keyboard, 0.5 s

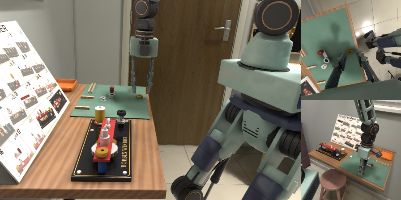R -13 288 893, 0 100 0, 100 0 6, 37. Base. Camera 1137, 3 35 94, 100 -7 0

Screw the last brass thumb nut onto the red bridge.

> a3 f20 w1
